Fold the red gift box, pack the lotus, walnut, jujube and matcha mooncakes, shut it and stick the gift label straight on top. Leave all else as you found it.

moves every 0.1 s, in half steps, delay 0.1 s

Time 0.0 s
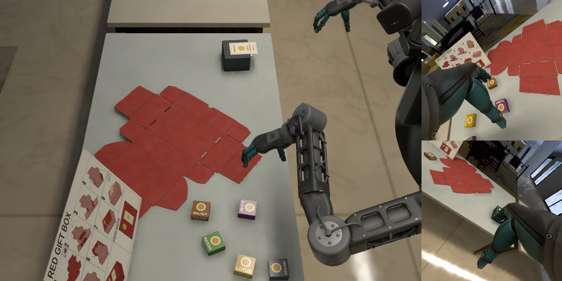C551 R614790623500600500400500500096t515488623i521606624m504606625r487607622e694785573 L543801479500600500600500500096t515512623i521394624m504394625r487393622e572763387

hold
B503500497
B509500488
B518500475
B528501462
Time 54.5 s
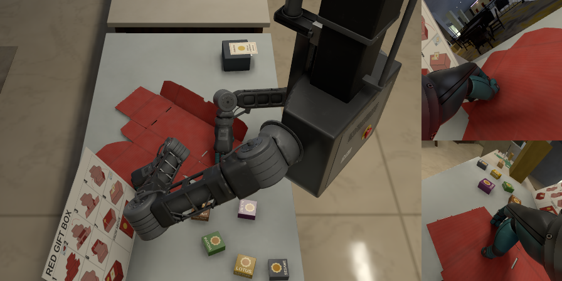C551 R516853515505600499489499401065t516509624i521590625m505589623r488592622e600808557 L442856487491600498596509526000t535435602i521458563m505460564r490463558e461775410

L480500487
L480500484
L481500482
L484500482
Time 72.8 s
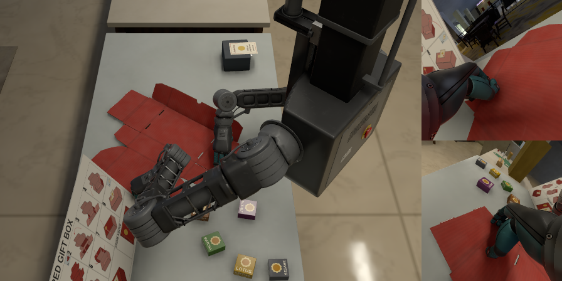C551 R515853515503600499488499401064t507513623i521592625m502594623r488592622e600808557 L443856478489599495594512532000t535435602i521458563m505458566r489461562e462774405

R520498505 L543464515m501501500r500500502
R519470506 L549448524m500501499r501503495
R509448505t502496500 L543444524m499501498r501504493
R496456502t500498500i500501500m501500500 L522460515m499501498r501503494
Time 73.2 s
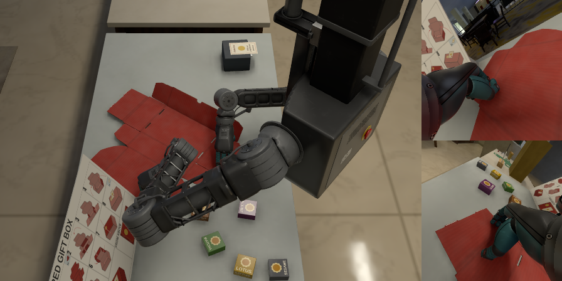C551 R518851515507600499487500401070t515505624i521590625m503591625r488592622e600808558 L451849481491600497595509531000t535435602i521458563m506459566r489459565e461773406

hold
hold
R503502500 Lr500500499
hold
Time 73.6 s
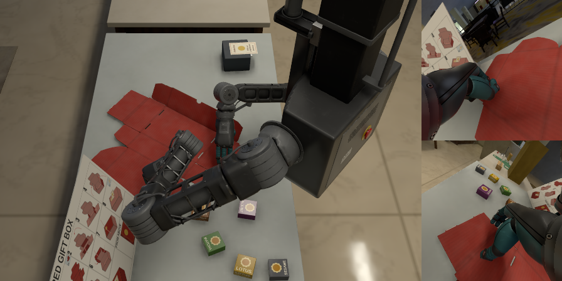C551 R517845515507600499487500401073t515503624i521591626m504591625r488592622e600807559 L453844483491600497595509531000t535435602i521458563m505459564r490462559e460773407

hold
L499502501
L497502503
L496502504
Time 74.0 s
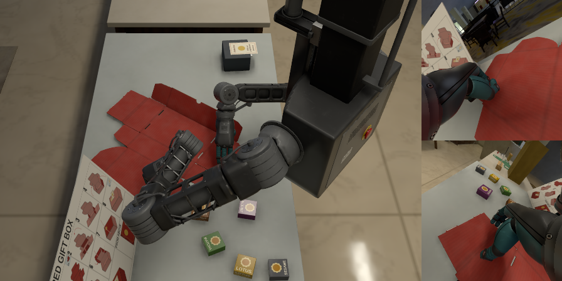C551 R517845515507600499487500401073t515503624i521591626m504591625r488592622e600807559 L454844483492600497595509531000t535435602i521458563m505460564r490462559e460773407

hold
hold
hold
hold
hold
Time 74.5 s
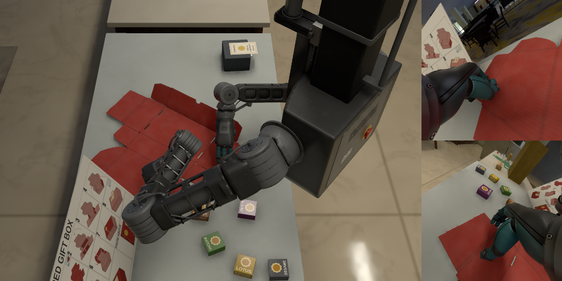C551 R517845515507600499487500401073t515503624i521591626m504591625r488592622e600807559 L453844483492600497595509531000t535435602i521458563m505460564r490462559e460773407

hold
hold
hold
hold
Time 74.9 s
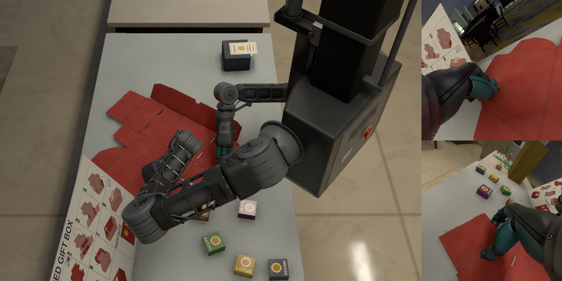C551 R517845515507600499487500401073t515503624i521591626m504591625r488592622e600807559 L453844483492600497595509531000t535435602i521458563m505460564r490462559e460773407

hold
L533506479501522496500
L565512459501544493500e505472439
L587518442501558490500
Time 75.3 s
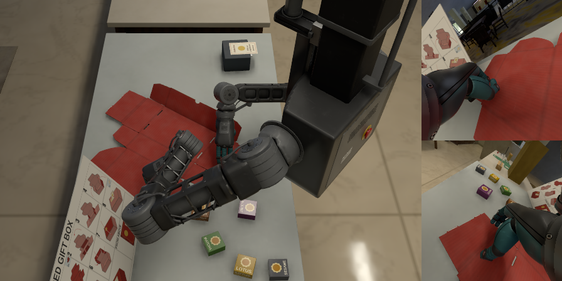C551 R517845516507600499487500401073t515503624i521591626m504591625r488592622e600807559 L453844483492600498595509530000t535435602i521458563m505460564r490462559e461772405

L591518443501562490500
L579520453500552492500
L555524467500538494500
L529530483501520496500
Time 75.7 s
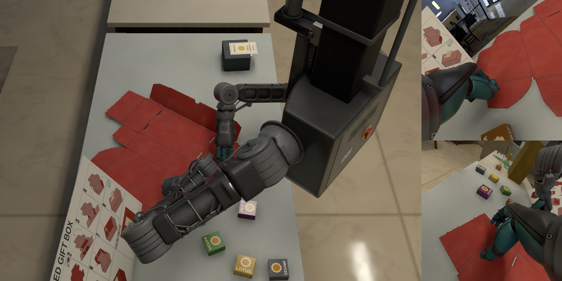C551 R517845515507600499487500401073t515503624i521591626m504591625r488592622e600807559 L472848472498600500599502488000t535435602i521458563m505460564r490462559e464766390

L508538494500506497500
L500540500
L500538500
L500524500e496506513
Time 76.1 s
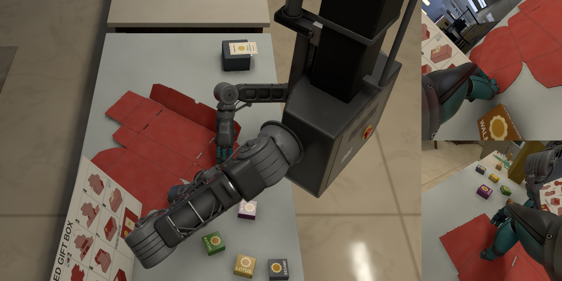C551 R517845516507600499487500401073t515503624i521591626m504591625r488592622e600807559 L477855469500600500597500476000t535435602i521458563m505460564r490462559e465767388

Le496500507
hold
Lt500501502
hold
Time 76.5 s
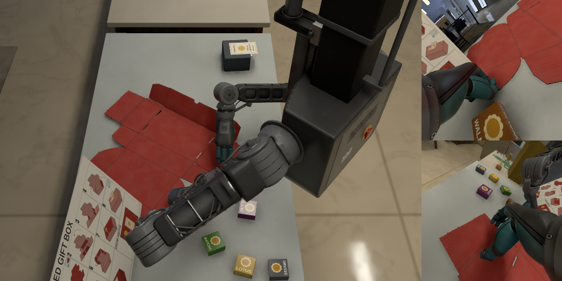C551 R517845515507600499487500401073t515503624i521591626m504591625r488592622e600807559 L477858469500600500597500476000t534434600i521458563m505460564r490462559e465768390

hold
Lt500501503
hold
hold
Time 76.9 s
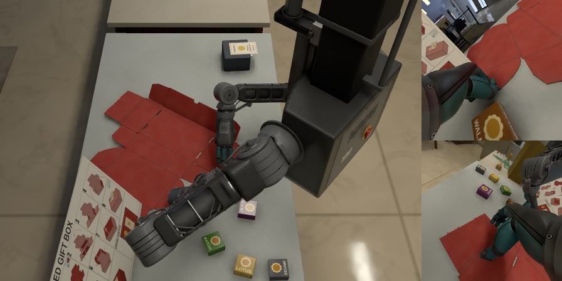C551 R517845515507600499487500401073t515503624i521591626m504591625r488592622e600807559 L477858469500600500597500476000t535434601i521458563m505460564r490462559e465768389

hold
Lt500502503
L501504499
L501506499
L501510499t499503503
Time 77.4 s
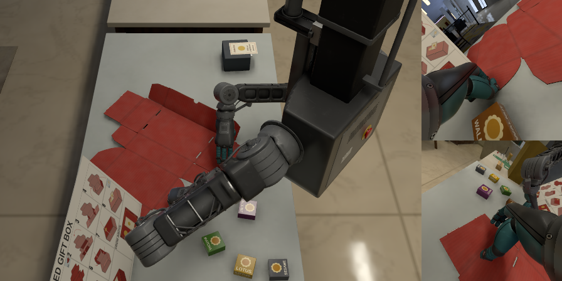C551 R517845515507600499487500401073t515503624i521591626m504591625r488592622e600807559 L477858469500600501597500476000t535434601i521458563m505460564r490462559e465768389

L501512499
hold
L500510497
Lt500504506
Lt500505506
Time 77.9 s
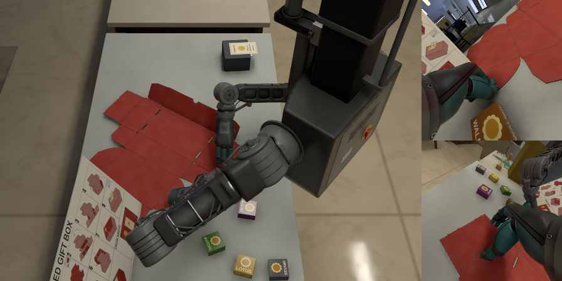C551 R517845515507600499487500401073t515503624i521591626m504591625r488592622e600807559 L477858469500600501597501476000t534433600i521458563m505460564r490462559e465768390

hold
L501510496t500506507
hold
hold
Lt499507508
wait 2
Lt499507509
Lt500508509
L503516494
L503522494
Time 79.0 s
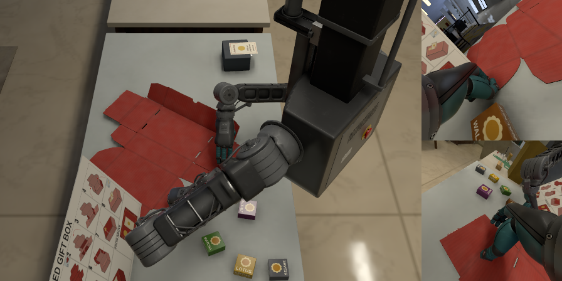C551 R517845515507600499487500401073t515503624i521591626m504591625r488592622e600807559 L477858469499600502597501476000t534433601i521458563m505460564r490462559e465768390

L503528494t500509509
L503532494
hold
L503530494t500511512
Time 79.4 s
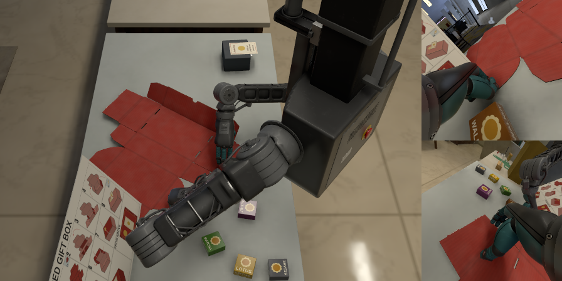C551 R517845515507600499487500401073t515503624i521591626m504591625r488592622e600807559 L477859469499600503597502476000t534432598i521458563m505460564r490462559e465769390

Lt499512513
hold
Lt499513514
Lt499514514
Lt499515515
hold
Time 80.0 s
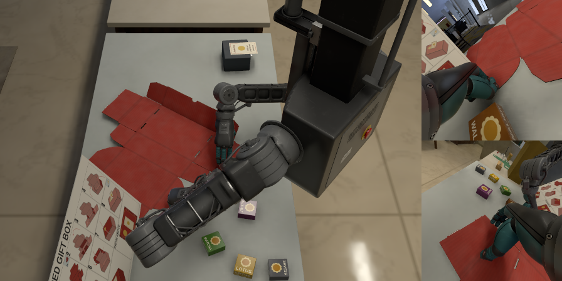C551 R517845515507600499487500401073t515503624i521591626m504591625r488592622e600807559 L477859470499600504597502476000t534432598i521458563m505460564r490462559e465769390

Lt499516515
Lt499516516
Lt499517516
hold
Lt499518517
hold
Lt499519517
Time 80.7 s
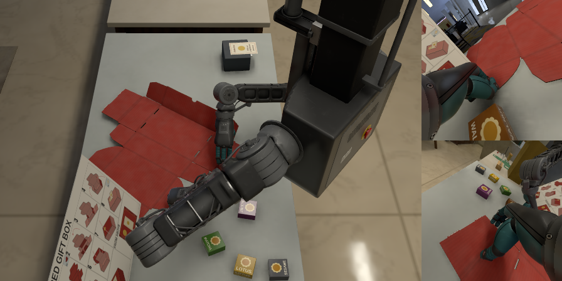C551 R517845515507600499487500401073t515503624i521591626m504591625r488592622e600807559 L476859470498600504597503476000t534432599i521458563m505460564r490462559e465769390

hold
Lt499520517
hold
Lt499521517
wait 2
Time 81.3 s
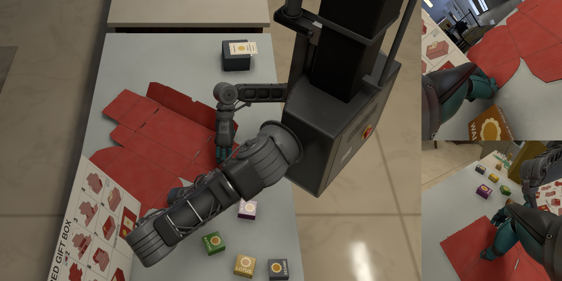C551 R517845515507600499487500401073t515503624i521591626m504591625r488592622e600807559 L476859470498600504597503476000t534433599i521458563m505460564r490462559e465769390

Lt498522518
hold
Lt498523518
hold
Lt498524518
hold
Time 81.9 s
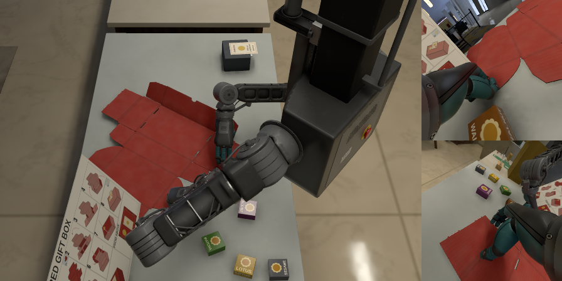C551 R517845516507600499487500401073t515503624i521591626m504591625r488592622e600807559 L476859470498600504597503476000t534433599i521458563m505460564r490462559e465769390

hold
Lt498524519
hold
Lt498525519
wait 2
Lt498525518
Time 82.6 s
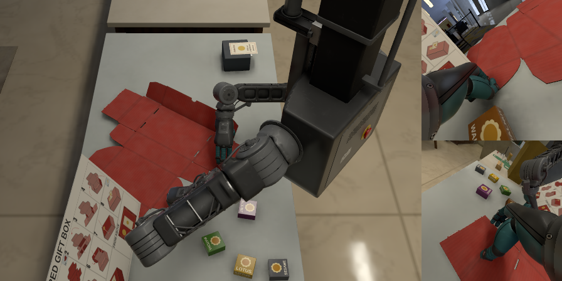C551 R517845516507600499487500401073t515503624i521591626m504591625r488592622e600807559 L476859470498600504597503476000t534434600i521458563m505460564r490462559e465769390

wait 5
Lt498524518
hold
hold
hold
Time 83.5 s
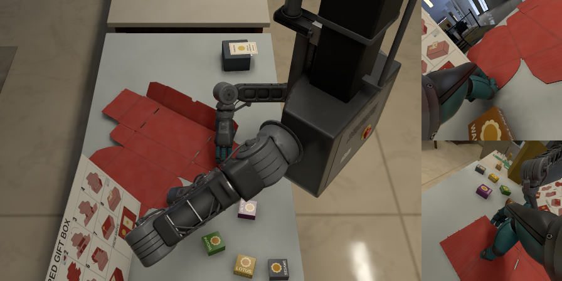C551 R517845516507600499487500401073t515503624i521591626m504591625r488592622e600807559 L476859470498600504597503476000t534434600i521458563m505460564r490462559e465769390

Lt499524517
hold
Lt499523517
hold
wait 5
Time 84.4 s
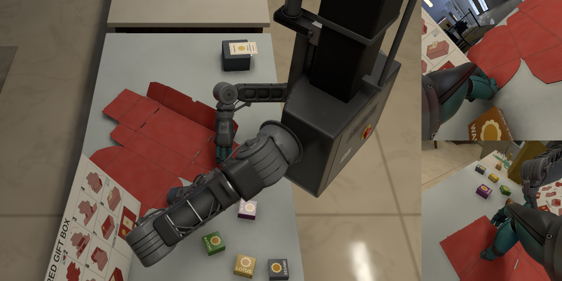C551 R517845516507600499487500401073t515503624i521591626m504591625r488592622e600807559 L476859470498600504597503476000t534434600i521458563m505460564r490462559e465769390

hold
hold
hold
hold
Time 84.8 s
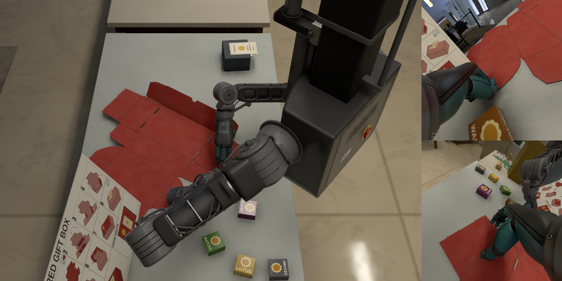C551 R517845516507600499487500401073t515503624i521591626m504591625r488592622e600807559 L476859470498600504597503476000t534434600i521458563m505460564r490462559e465769390

hold
hold
hold
hold
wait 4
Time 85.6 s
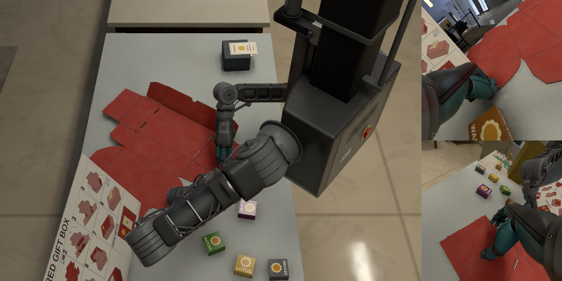C551 R517845516507600499487500401073t515503624i521591626m504591625r488592622e600807559 L476859470498600504597503476000t534434600i521458563m505460564r490462559e465769390

hold
hold
Lt499522517
hold
hold
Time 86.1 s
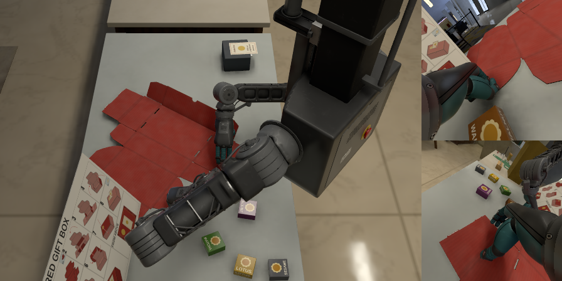C551 R517845516507600499487500401073t515503624i521591626m504591625r488592622e600807559 L476859470498600504597503476000t534434600i521458563m505460564r490462559e465769390

hold
hold
hold
hold
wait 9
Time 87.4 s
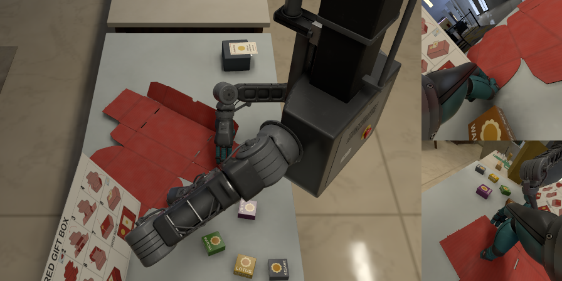C551 R517845516507600499487500401073t515503624i521591626m504591625r488592622e600807559 L476859470498600504597503476000t534434599i521458563m505460564r490462559e465769390

hold
R506494500e500494497 L511524488e500500508
R506480500e500480497 L511510488e500488508
R504466498e500466500 L511494488e500474508
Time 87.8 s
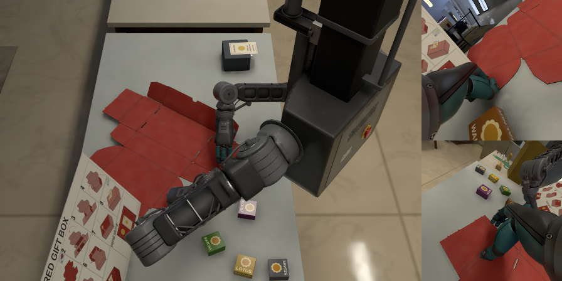C551 R517844516507600499487500401073t515503624i521591626m504591625r488592622e600806559 L476859470498600503597503476000t534434600i521458563m505460564r490462559e465768390

R504458498e499458501 L512476490t498520514e499464504
R504448498e499456501 L508460494t499518511e499456501
R500448500e499456501 L501454499e500454500
R497454500e499456501 L496454502t502488493e500456500
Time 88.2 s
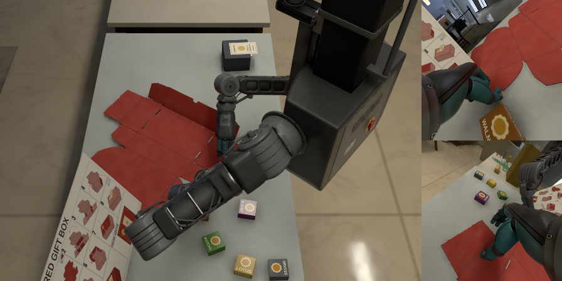C551 R518835515507600499488500401073t515503624i521591626m504591625r488592622e600798559 L478853468500600501597500476000t533455616i521458563m505460564r490462559e465761390

R500462500e500458500 L499460501t502482489e500460503
R501464499e501458499 L501462499t501484489e500460503
R500462500e501458499 L501460499t500489492e500458500
R500458500e500458500 L500458500t500493495e500458500
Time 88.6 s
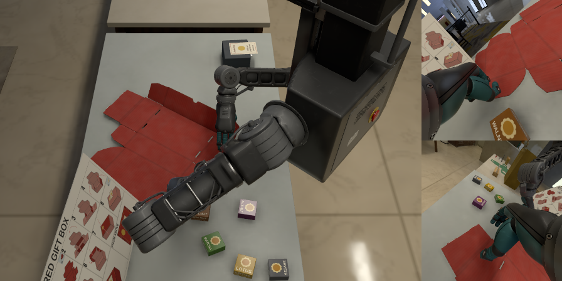C551 R518825515507600499487500401073t515503624i521591626m504591625r488592622e599789559 L477842468500600500597500476000t535440606i521458563m505460564r490462559e465752390

R500458500e500458500 L499460501e500460500
R500460500e500458500 L500460500t500498498e500460500
R500460500e500458500 L500460500e500458500
R500460500e501458499 L500460500e499458501
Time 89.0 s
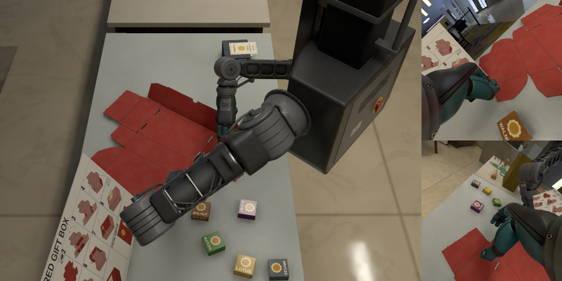C551 R517816515507600499487500401073t515503624i521591626m504591625r488592622e599780559 L477833468500600500597500476000t535435603i521458563m505460564r490462559e465743390

R500460500e501458499 L500458500e500458500
R500460500e500458500 L500460500e500458500
R500466500e501458499 L500466500e500462503
R500478500e503466497 L500478500e500470506
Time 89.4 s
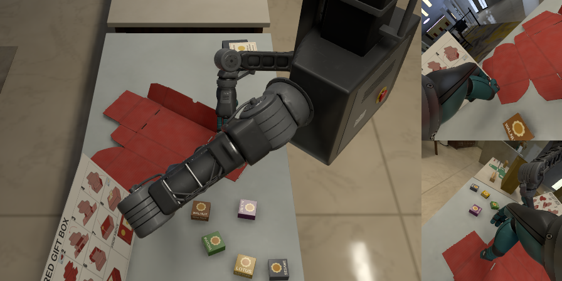C551 R517807515507600499487500401073t515503624i521591626m504591625r488592622e599771559 L477825468500600500597500476000t535435602i521458563m505460564r490462559e465734390

R500492500
hold
hold
hold
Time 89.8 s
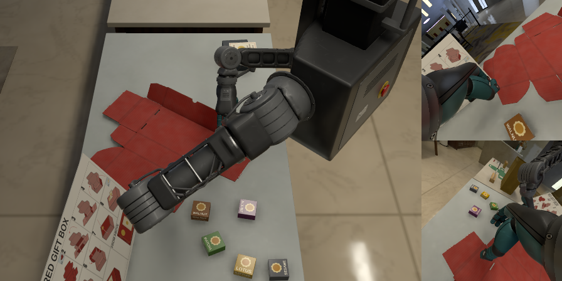C551 R517805515507600499487500401073t515503624i521591626m504591625r488592622e600767559 L477823468500600500597500476000t535435602i521458563m505460564r490462559e465730391

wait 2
Lt499500500i500501502
Lt499509509i499506520m500502508r500501503
Lt498534522i500494548m500495535r500504520
Lt489554522i502458558m499469554r499481554
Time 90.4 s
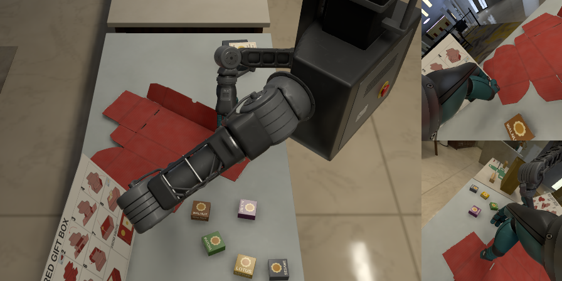C551 R517805515507600499487500401073t515503624i521591626m504591625r488592622e600767559 L477823468500600500597500476000t534436603i521459565m505460564r490462559e465730391

Lt486556511i502436540m499435548r498445558
Lt486544500i500444511m499442524r498430536
Lt490524496m500466504r499456509
Lt494512497m500488499r500482499
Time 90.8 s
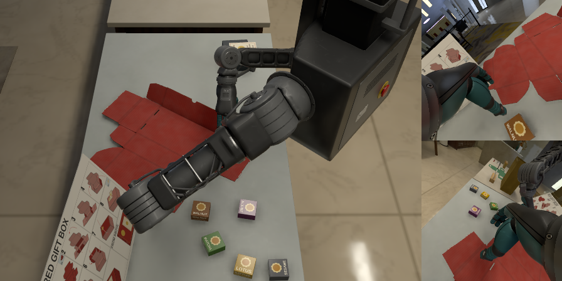C551 R517805515507600499487500401073t515503624i521591626m504591625r488592622e600767559 L477823468500600500597500476081t522500626i522404627m504406626r488416623e465730391

Li500497499r500491499
Rt500498500i500502500m500503500r500502500
Rt500486499i500514499m500514500r500511500
Rt500486499i500514499m500515501r500515500
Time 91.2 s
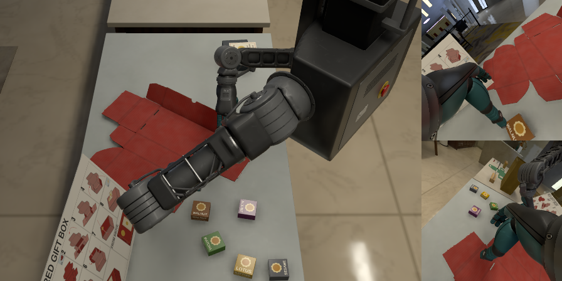C551 R517805515507600499487500401074t515502624i521591626m504591625r488592622e600767559 L477823468500600500597500476096t516512623i521394624m504394625r488394622e465730391

Rt500490499m500511500r500511499
Ri500502499
Rt500499500
hold
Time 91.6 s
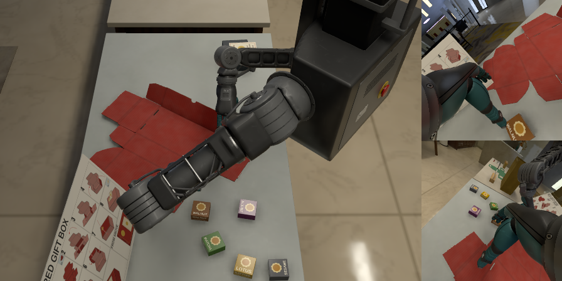C551 R517805515507600499487500401096t515488623i521605625m504606625r488606622e600767559 L477823468500600500597500476096t516513623i521394624m504394625r488393622e465730391

hold
hold
hold
hold
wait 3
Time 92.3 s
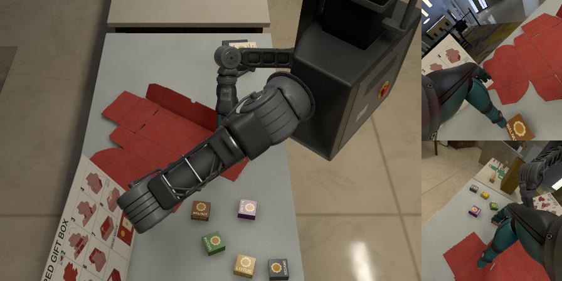C551 R517805515507600499487500401096t515488623i521601626m504607625r488607621e600767559 L477823468500600500597500476096t516513623i521394624m504394625r488393622e465730391

hold
hold
hold
hold
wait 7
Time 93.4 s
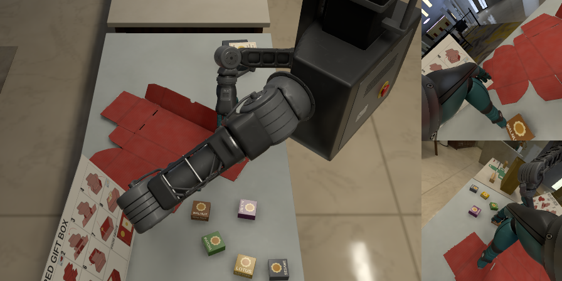C551 R517805515507600499487500401096t515488623i521601626m504607625r488607621e600767559 L477823468500600500597500476096t516513623i521394624m504394625r488393622e465730391

hold
hold
hold
hold
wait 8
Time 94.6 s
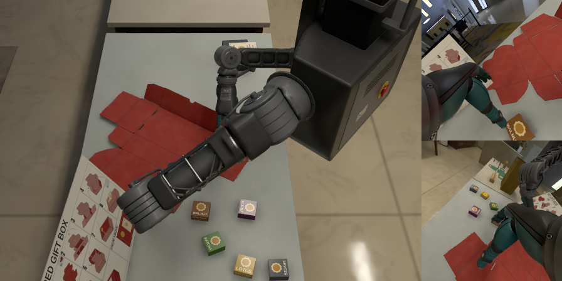C551 R517805515507600499487500401096t515488623i521601626m504607625r488607621e600767559 L477823468500600500597500476096t516513623i521394624m504394625r488393622e465730391

hold
hold
hold
hold
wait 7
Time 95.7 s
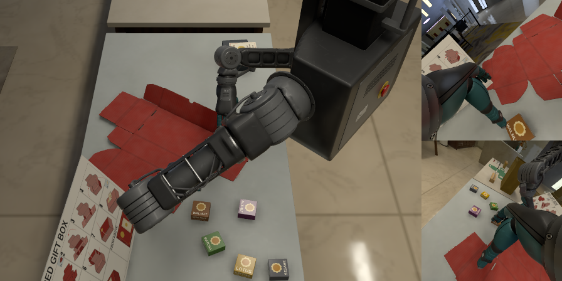C551 R517805515507600499487500401096t515488623i521601626m504607625r488607621e600767559 L477823468500600500597500476096t516513623i521394624m504394625r488393622e465730391

hold
hold
hold
hold
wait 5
